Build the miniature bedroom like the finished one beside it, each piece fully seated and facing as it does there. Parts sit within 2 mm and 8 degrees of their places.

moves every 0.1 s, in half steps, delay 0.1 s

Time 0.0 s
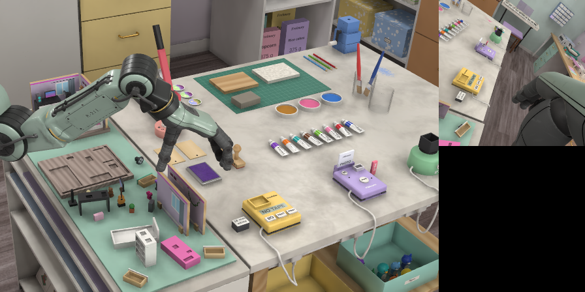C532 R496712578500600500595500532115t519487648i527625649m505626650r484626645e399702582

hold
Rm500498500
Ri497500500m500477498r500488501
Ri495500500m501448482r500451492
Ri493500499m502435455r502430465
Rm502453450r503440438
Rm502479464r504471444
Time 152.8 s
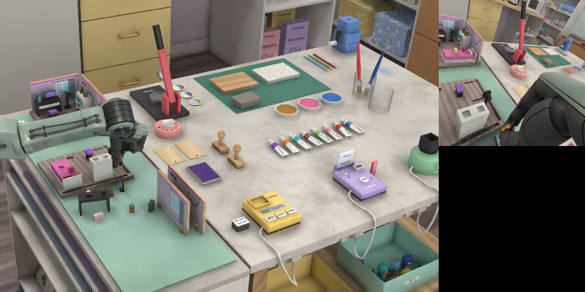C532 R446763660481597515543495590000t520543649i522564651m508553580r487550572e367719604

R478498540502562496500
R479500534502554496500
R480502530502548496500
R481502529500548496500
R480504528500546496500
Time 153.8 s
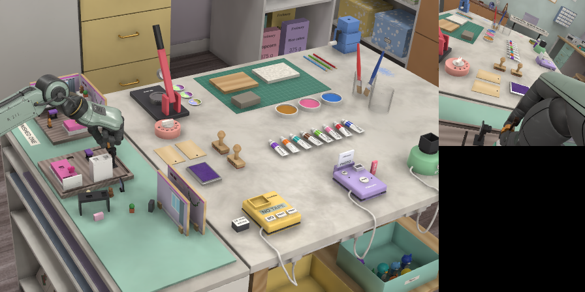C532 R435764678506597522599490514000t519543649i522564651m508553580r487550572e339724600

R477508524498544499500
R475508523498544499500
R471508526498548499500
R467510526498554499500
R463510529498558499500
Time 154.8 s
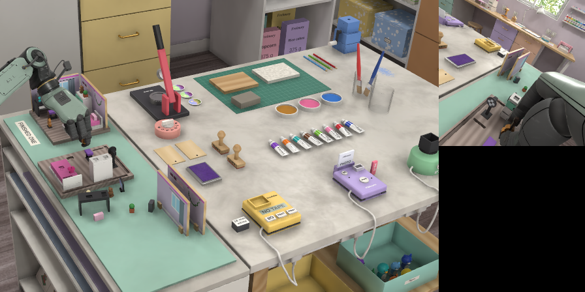C532 R415771692524597502563486423000t519543649i522564651m508553580r487550572e348719628

R446540518497544505500
R459542511497528505500
R476542504
R490530502
R498512499
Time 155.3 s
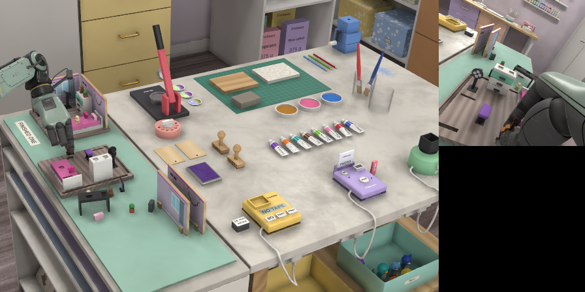C532 R404782695522597493539484409000t519543649i522564651m508553580r487550572e351711645

hold
hold
R500506500
R500510500
R500508500
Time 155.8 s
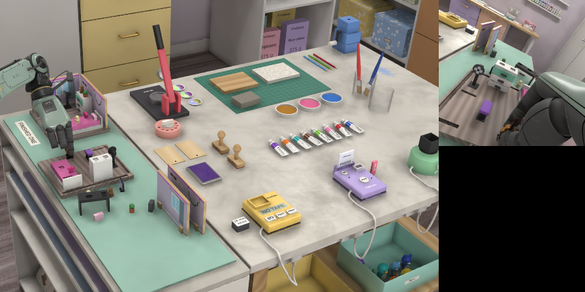C532 R404783695522597493540485409000t519543649i522564651m508553580r487550572e351711645

R501504503
R501502503503500499500
R501502503505500498500
R499504497513500497500
R497506492520500496500
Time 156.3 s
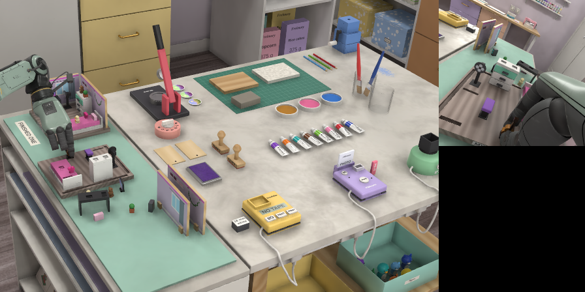C532 R404784696522597496539487409000t519543649i522564651m508553580r487550572e351711645

R498510490518500495500
R499510493513500497500
hold
hold
hold
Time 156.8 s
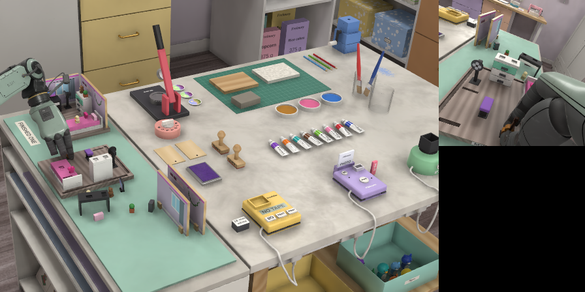C532 R404786694525597507539497408000t519543648i522564651m508553580r487550572e348716636

hold
Rt501503499i501497499
Rt499500500i500499500
Rt500499500i500501500
hold
Rt500498500i500501500
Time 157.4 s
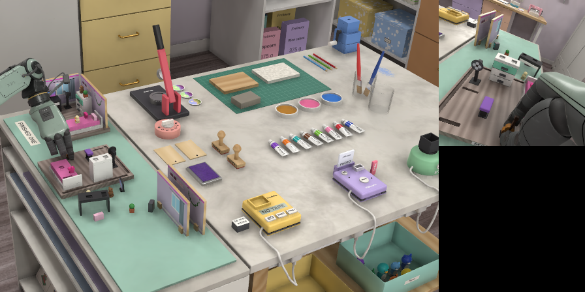C532 R404786694525597507539497408000t519543648i522566651m508553580r487550572e349716636

Ri499506501
Rt500495500i499509499m500500501
Rt500493500i498512498m500499505r500499504
Ri499510498m500500506r500499505
Rt500493501i499505500m500500506r500499506
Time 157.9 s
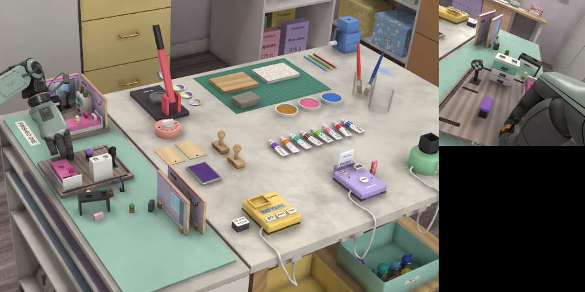C532 R404786694525597507539497408005t520538648i521572649m508552583r487549574e348716636

R500496500i500500501m500499504
R500490500m500500503
R500488500t500501500i500498500r500500501
Rt500504500r500500501
Rt500505500
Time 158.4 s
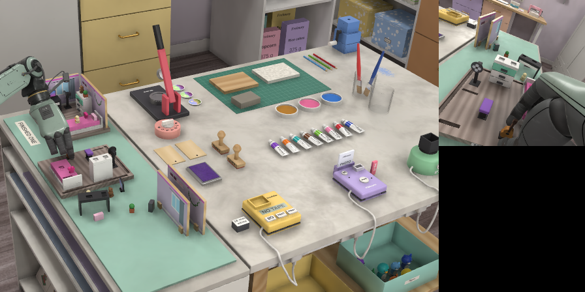C532 R404784694525597507539497408011t520533649i521574650m508552589r487548579e348716636

Rt500505500m500500501
hold
R500496500
R500484500e499484497
R500468500e499468497
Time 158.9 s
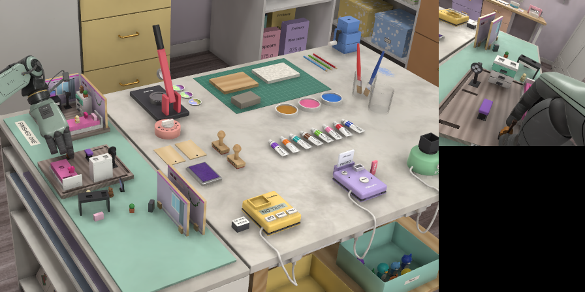C532 R404783694525597507539497408004t520539649i521573650m508553590r487548580e348715636

R500454500e499460497
R500450500e499462497
R500458500e499462497
R500464500e498462499
R500466500e498462499
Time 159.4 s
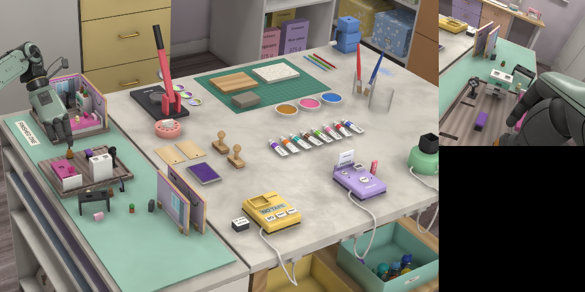C532 R404772694525597507539497408004t520539649i521573650m508553590r487548580e348706636

R500464500e498462499
R500468500e500462500
R500482500e500468500
hold
hold
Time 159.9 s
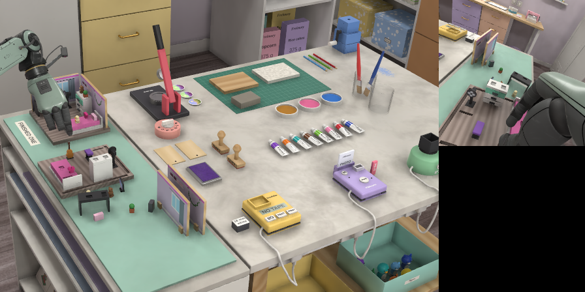C532 R404764694525597507539497408004t520539649i521573650m508553590r487548580e348696636

hold
hold
R508494484t500499500i500501500
R518492464499500502500t500496500i500504500
R529502441497502510500t500492500i499507500
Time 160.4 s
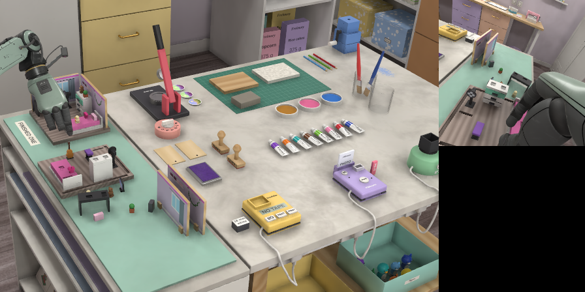C532 R405764693525597507539497408005t520539649i521573650m508553590r487548580e348697635

R541512422494506517500t500490500i499510500
R549516410490508524500t500489500i499511500
R552518405488508528500t500492500i499508500
R552520405487508531500
R553520403487510531500
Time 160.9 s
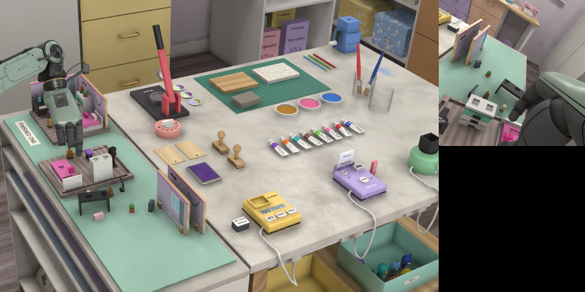C532 R415767671507600500535498406024t520526649i520586650m508553590r487548580e353699625

R553520403489510530500
R552518405490508529500
R545518415492506521500
R535516430494504513500
R524516452
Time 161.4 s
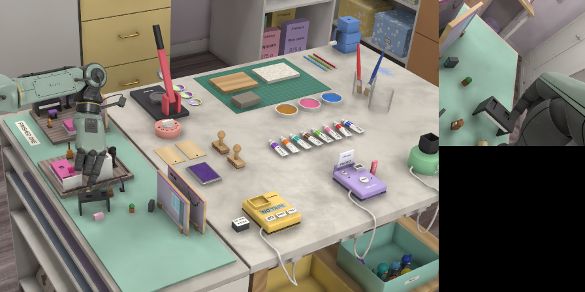C532 R428772645478597492528499404026t520525649i520588650m508553590r487548580e364697622

R514518471497500501500
R504512487
R502504496
hold
hold
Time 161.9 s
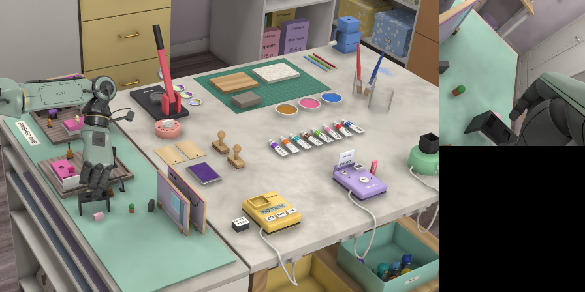C532 R431776637475596491527498404026t520525649i520588650m508553590r487548580e367697621

R499510502
R501522503499500497500
R501522503
R502516501
R502510501
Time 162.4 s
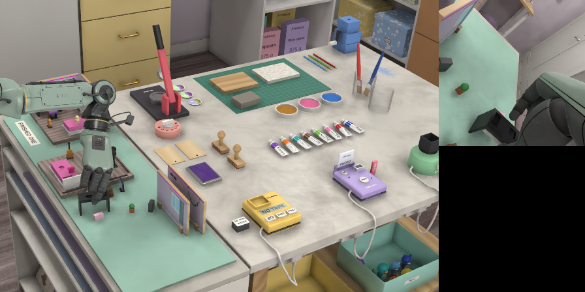C532 R431779637476597490527497404026t520525649i520588650m508553590r487548580e368696622

R500502500
hold
hold
Rt500504500i500498500
Rt500507500i500495500
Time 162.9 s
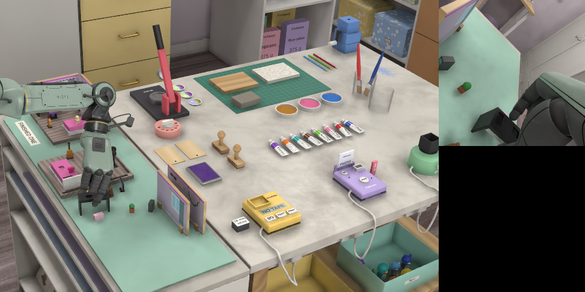C532 R431781638477597490527497404026t520525649i520587650m508553590r487548580e368696622

Ri500495500
Rt500505500i501495500
Rt500505500i501495500
Rt500505500i501495500
Rt500503499i500497499m500500499
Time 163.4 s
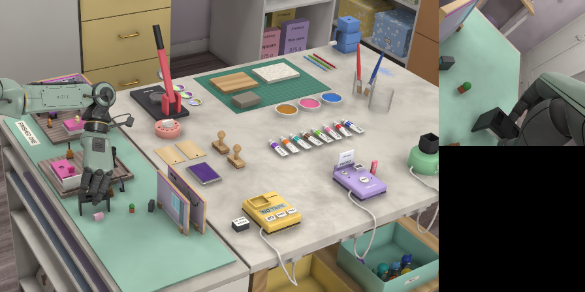C532 R431781637477597490527497404016t520532649i520582650m508553590r487548580e368696622

Rt500506498i500493498m500500496r500500497
Rt501507498i501492498r500500496
R500496500t501509498m500500496
R500492500m500500496r500500496
R500490500m500500496
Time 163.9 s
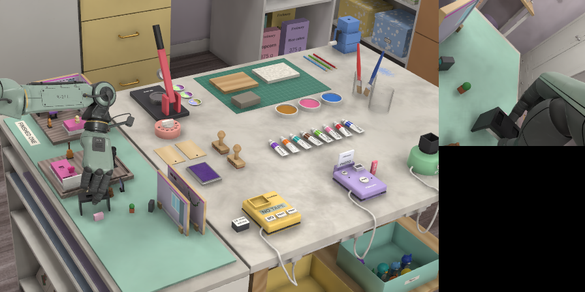C532 R431780638477597490527497404015t520533649i521581650m508553585r487548576e368696622

R500490500m500500496r500500497
Rm500500496r500501497
hold
Rt501508498m500500496r500501497
hold
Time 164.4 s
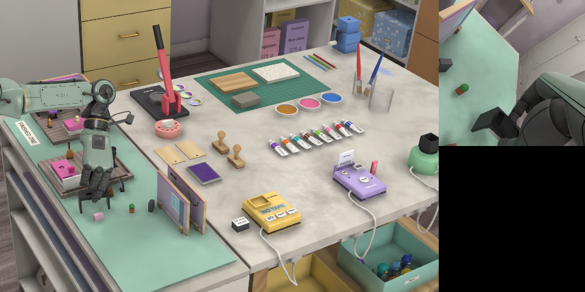C532 R431779637477597490527497404015t520533649i521581650m508553579r487549571e367697622

R500494500i501492498m500501497r500501497
R500476504500498500500
R498454513499494502500
R497436532499478502500r500502499
R496426554497462501500
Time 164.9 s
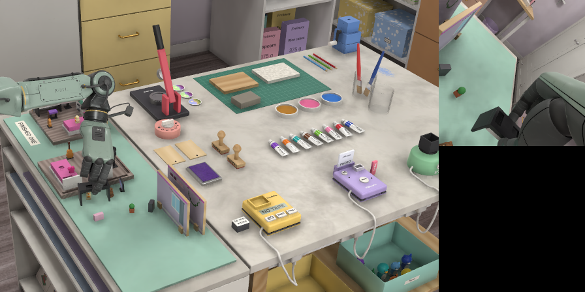C532 R431771640477597489531497405016t520533648i521581650m508554576r487550568e366697621

R494430571498450499500
R492440583498440499500
R490450587497434501500
R490458587497432501500
R492462588498432499500
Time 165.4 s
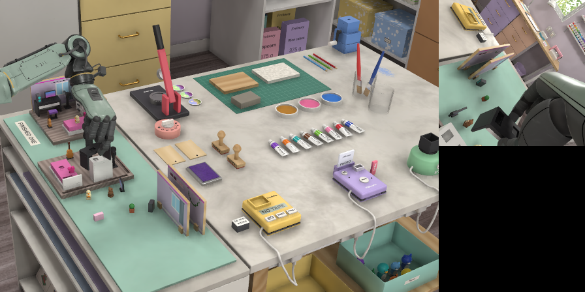C532 R430754660486596476576495435016t520533648i521581650m508554576r487552567e358699623

R490468587498430499500
R489476589499430497500
R491486589499430497500
R491504589499432497500
R491526585501434498500
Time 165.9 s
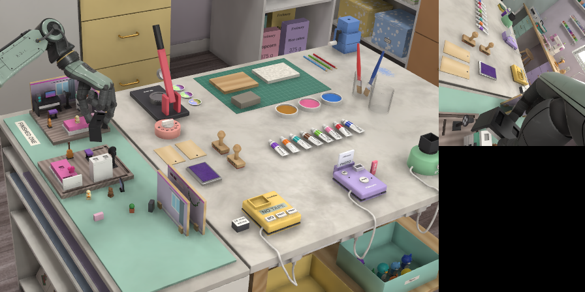C532 R428748687508595471600492502016t520533648i521581650m508554576r487552567e351700624

R491558572503436499500
R493582555504440497500
R495590533504454497500
R498586517503468499500
R498572508504482500500
